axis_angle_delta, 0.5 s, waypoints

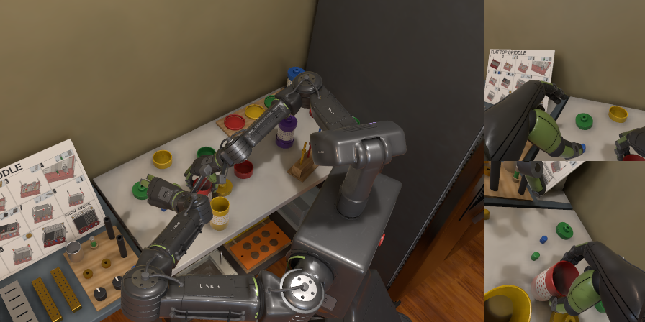R 483 -110 930, 0 1 -100, 98 22 0, 56, tips 15 11 124, 24 83 126, 6 82 125, -10 40 66, -21 39 60. L 531 20 1041, 38 -52 -77, -92 -26 -28, 81, tips 15 1 124, 24 -94 125, 6 -94 125, -10 -40 66, -22 -39 59. Base. Camera -28 694 2148, 28 -60 -75, -88 -48 5

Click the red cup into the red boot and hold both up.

right position: -0.6 -2.8 4.0; gripper: 3.6; thumb: 0.6 5.8 -2.5; index: -0.3 -3.0 -0.7; middle: -0.1 -2.9 -1.0; ring: 0.0 0.0 -0.3; little: 0.0 0.0 -0.3
left position: 0.0 0.0 0.0; rotation: 1.00 0.04 0.05 0.1; gripper: 8.1; thumb: 0.0 0.1 0.0; index: 0.0 0.0 0.0; middle: 0.0 0.0 -0.1; ring: 0.0 -0.1 -0.1; little: 0.0 0.0 0.0
base: 0.0 0.0 0.0
